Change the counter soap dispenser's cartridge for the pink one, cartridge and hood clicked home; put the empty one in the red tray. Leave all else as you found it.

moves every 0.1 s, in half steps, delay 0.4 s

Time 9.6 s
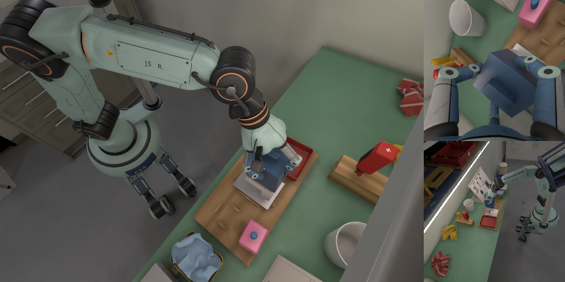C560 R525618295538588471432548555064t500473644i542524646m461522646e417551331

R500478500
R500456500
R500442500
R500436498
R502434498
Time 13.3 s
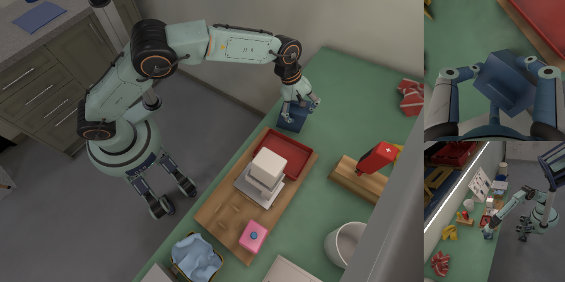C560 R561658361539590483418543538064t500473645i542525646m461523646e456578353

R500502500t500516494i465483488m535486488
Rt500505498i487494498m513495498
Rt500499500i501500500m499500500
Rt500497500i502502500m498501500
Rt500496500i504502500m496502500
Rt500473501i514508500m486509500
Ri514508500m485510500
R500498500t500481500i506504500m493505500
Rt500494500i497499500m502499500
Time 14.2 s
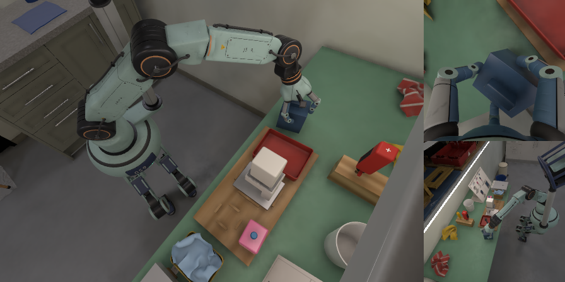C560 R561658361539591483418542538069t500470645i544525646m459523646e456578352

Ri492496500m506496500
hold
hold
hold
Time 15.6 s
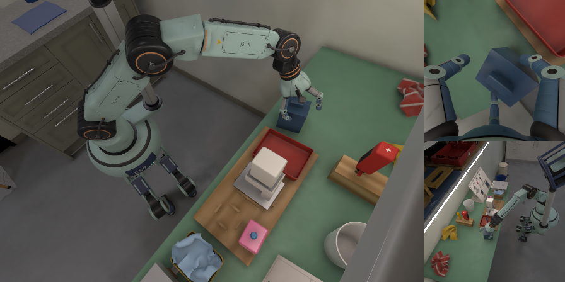C560 R559652362539590483418543538097t500444647i549529646m451528646e454575353

R460456475524566487500t500501500i495497500m505497500
R462462471526566486500
R459462465526566484500t500502500
R459462461524566485500t500503500i498498500
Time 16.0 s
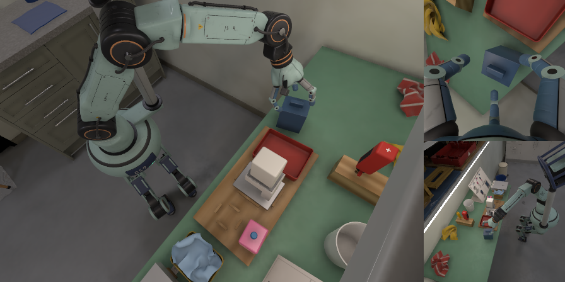C560 R550639360540590481437542566097t500444647i549529646m451528646e445566350

R456462459524566485500t500504500
R456466457526566484500t500504500
R456468455526566484500i494497500m505497500
R456468453524566483500t500509499i486492498m514492498
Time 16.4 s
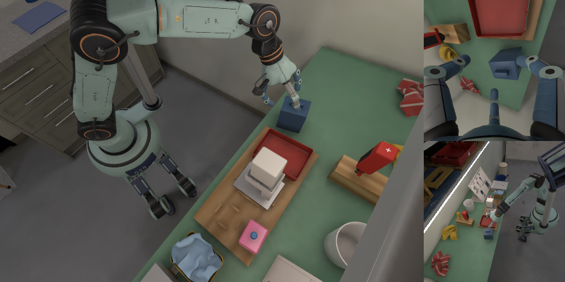C560 R541630353540589479482530594089t500445647i545526646m456525646e435558346

R457470451524564483500t500501500i500501500m499500500
R457474451526564482500m496503500
R457476451526566482500
R459478451524564483500
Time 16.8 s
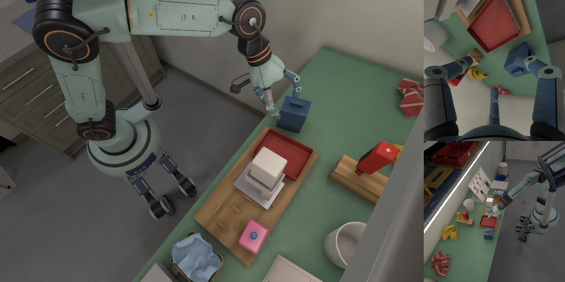C560 R532623343540589476532510594081t500450647i541524646m458524646e425553342

R463478452524564481500
R463482452526564480500i501500500
R465486452526564480500
R468488454525564478500
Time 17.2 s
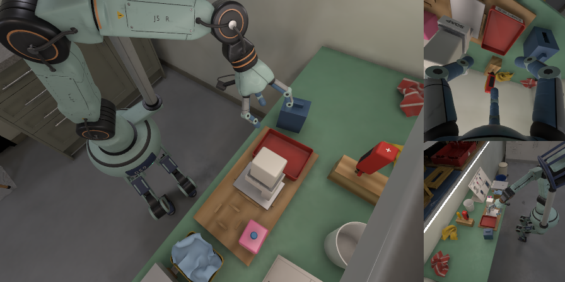C560 R522617333540588474573487568082t500451647i542525646m458525646e414548338

R470490458525564478500
R475494463525564478500
R479498464525562478500
R481500464523560479500
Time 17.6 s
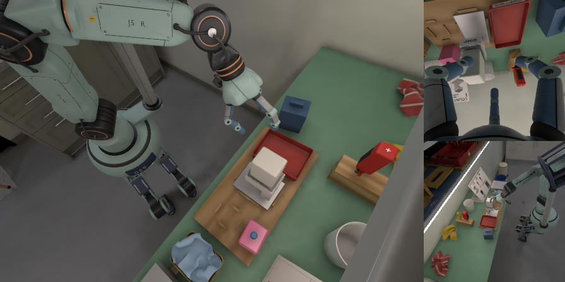C560 R515613322540587472591465523083t500450647i543525646m457525646e405546336

R485506466522556481500
R494514471516540486500
R501516480509524491500
R503512490
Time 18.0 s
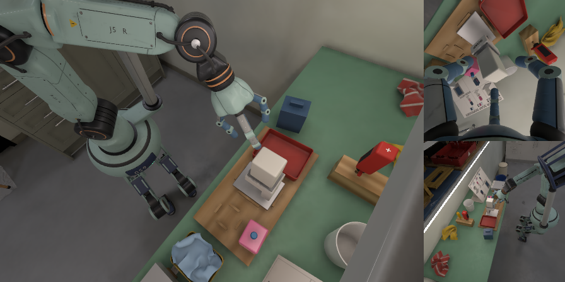C560 R510612315540586470585452478083t500450647i543525646m457525646e399545335

hold
R498500500500500500500
R498500500
hold
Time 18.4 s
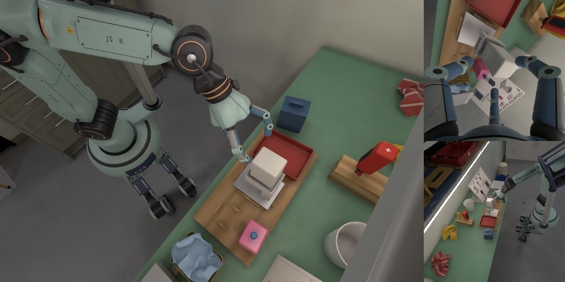C560 R509615308540586468567449447083t500450647i543525646m457525646e399545335

hold
R509518491
R516538482500502500500
R521550479
R521550479
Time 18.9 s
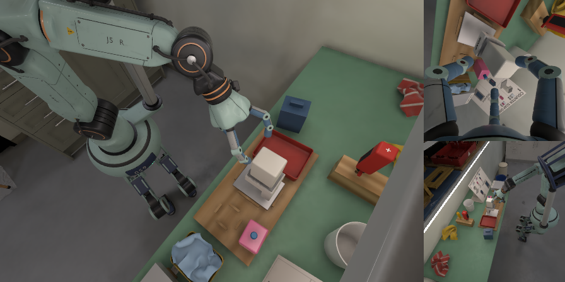C560 R508615308540586468567448446083t500450647i543525646m457525646e399545335

R518542484
R513530488
R509522493
R507518493
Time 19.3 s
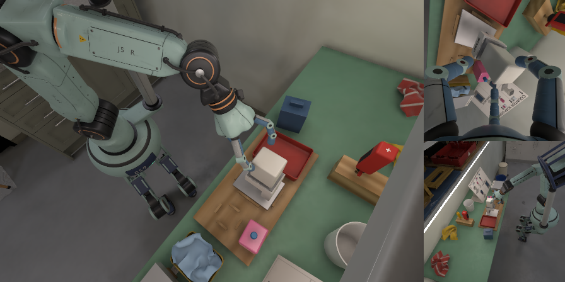C560 R511621305540586468567449446083t500450647i543525646m457525646e403546334

hold
R502502498
R500500500t500505500i496498500m504497500
hold
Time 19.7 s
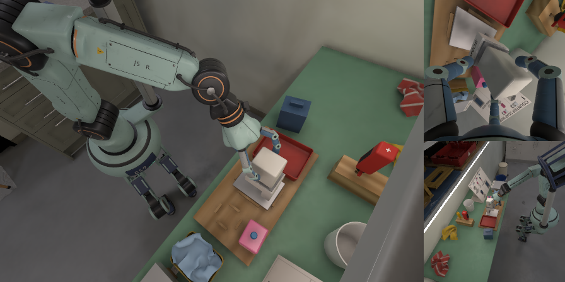C560 R514629302540586468567449446083t500450647i543525646m457525646e409547333

Rt500505500i496497500m504497500
Rt500505500i496497500m504497500
Rt500505500i496498500m504498500
Rt500505500i496498500m504498500
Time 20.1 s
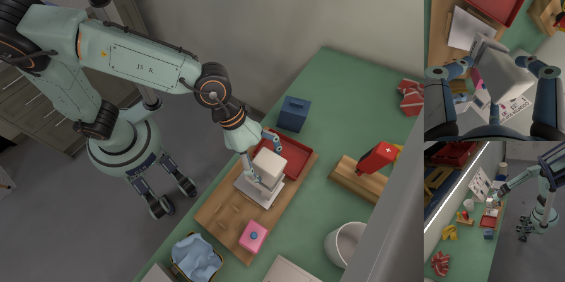C560 R515631302540586467566448446082t500451647i543525646m458525646e410548333

Rt500505500i496498500m504498500
Rt500505500i496498500m504498500
Rt500505500i500501500m504498500
Rt500505500i501500500m499500500
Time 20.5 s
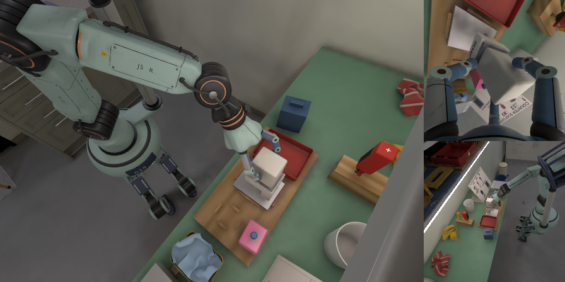C560 R515631302540586467566448446069t500458647i538521646m463521646e410548333

Rt500505500m499500500
Rt500505500
Rt500505500
Rt500505500
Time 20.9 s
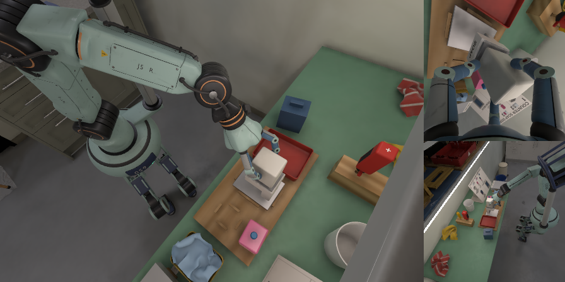C560 R515631302540586467566448446062t500463647i535520647m466520646e410548333

Rt500505500
Rt500505500
Rt500505500
Rt500505500
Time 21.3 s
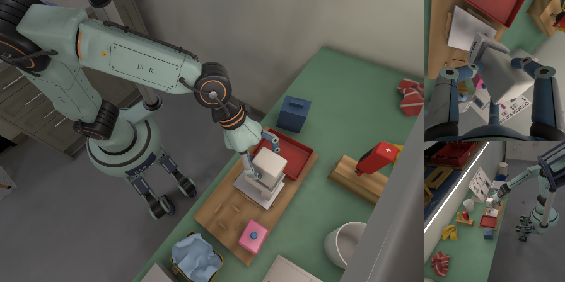C560 R515631302540586467566448446059t500470647i537521647m465520646e410548333

Rt500505500
Rt500503498i494497499m505497499
Rt500504497i492496498m508496498
Rt500506497i491495498m509495498
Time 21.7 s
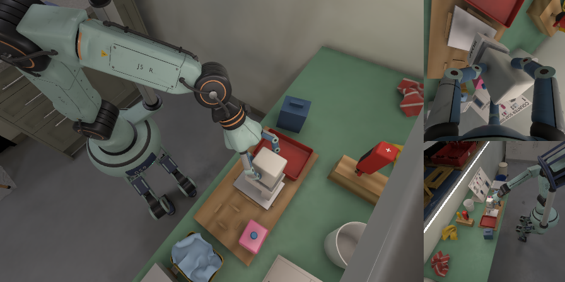C560 R515631302540586467566448446054t500477647i537521647m465520646e410548333

Rt500507498i491496498m509496498
Rt500507498i490495498m510495498
Rt500508498i489495498m511495498
Rt500508497i488494497m512494497
Rt500509496i487493497m513493497
Rt500510496i485492496m514493496
Ri484492496m515492496
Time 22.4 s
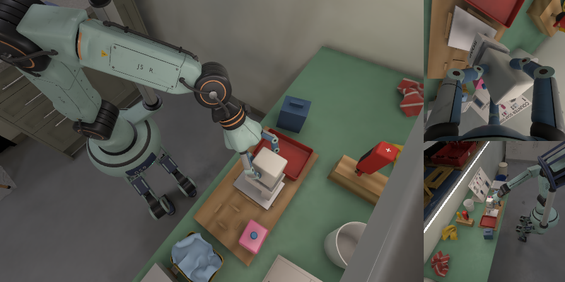C560 R515631302540586468567449446047t500481646i534518646m467518646e410548333

Rt500511495i483491495m516492495
Rt500512495i482491495m517491495
Rt500513494i481490494m519490494
hold
Rt500514493i479489493m521489492
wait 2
R500492500
R500484500
R500478500
R500472500
R498468500
R498472500
R500486500
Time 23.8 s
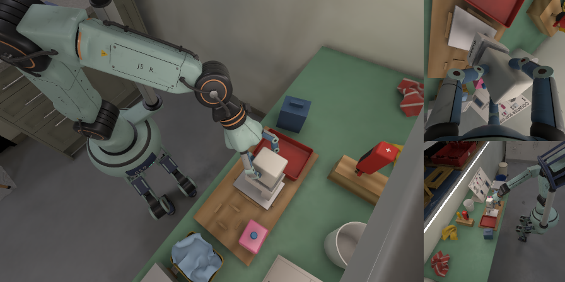C560 R515630302539586468567449446047t500480646i534518646m468517646e410548333

hold
hold
hold
hold
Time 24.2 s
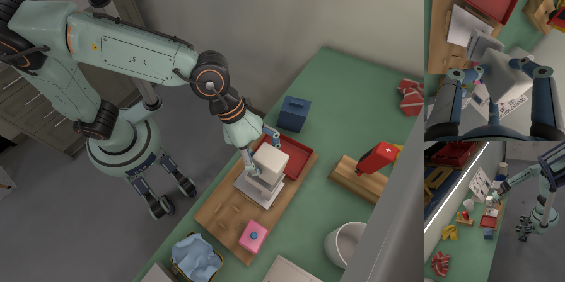C560 R515624302540586468566448446047t500481645i534518646m468517646e408547333

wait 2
R501492504494492503500
R505482505489482506500
R508482511479466509500
R510488515471452512500
R512492517466446515500
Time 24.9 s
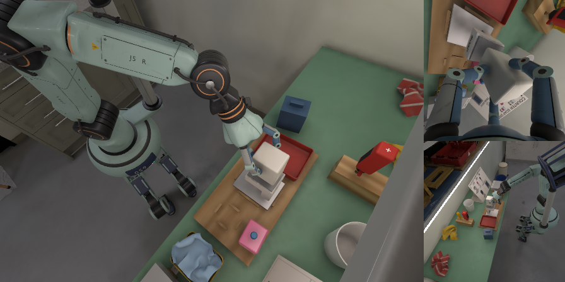C560 R515624302540586467566448446047t500481645i534518646m468517646e408547333

R514496516464446515500t500513495m521491493
R515500518464446517500
R517502520464446517500
R517508522462446517500
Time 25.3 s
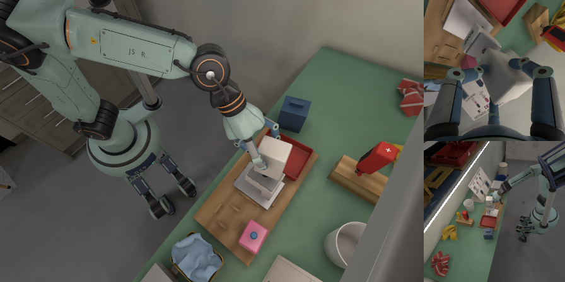C560 R517621304543583465580447472047t500481645i534518646m468517646e407547334

R517512522460446517500
R519514524460448517500
R520518526458450520500
R520522526458452520500
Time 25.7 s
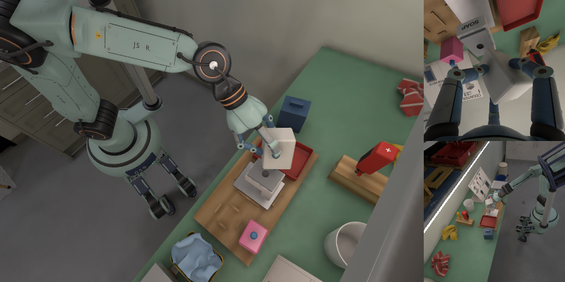C560 R520620307548579461588456520046t500481646i534518646m468517646e407547335

R520526526458452520500
R520530526456452520500
R520532526456454520500
R520536526455454522500
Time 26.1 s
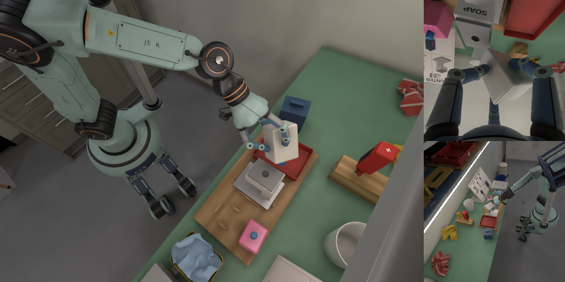C560 R524623312554573458575481563046t500481646i534518646m468517646e410547336

R519536524455456522500i478491492m521490492
R519538524455458522500
R517542522453456522500
R517542520453458524500
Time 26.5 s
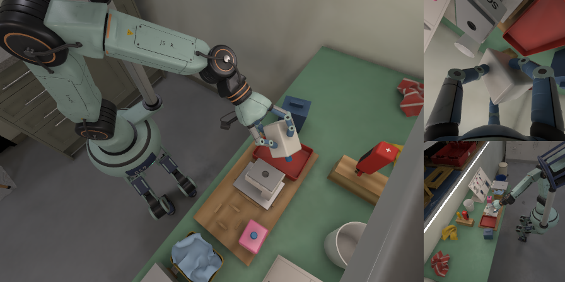C560 R529629318559567455548516586046t500481646i534518646m468517646e415549337

R515542520451460525500
R515544520449460525500
R512542517451462523500
R512542515453464522500
